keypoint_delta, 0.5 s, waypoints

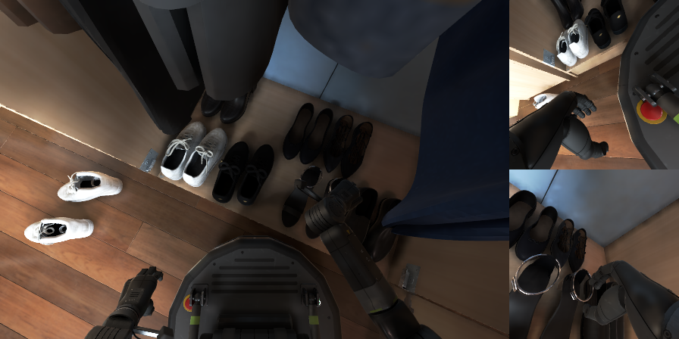R 273 722 84, 20 98 -5, 73 -11 67, 37, tips 15 21 125, 24 73 125, 7 73 125, -10 40 66, -21 39 60. L -287 700 -199, -12 94 -33, -1 -33 -94, 63, tips 15 -8 124, 21 -86 125, 4 -86 125, -13 -86 122, -27 -88 110. Base. Head 0 46. Camera 870, 0 97 23, 100 0 0

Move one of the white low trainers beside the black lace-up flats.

R500500500457507460543493539t500467499i497531500m497532501r497558557l493550547 L500500500500498496500502504t500500500i500500500m500501500l499498499 B500500500
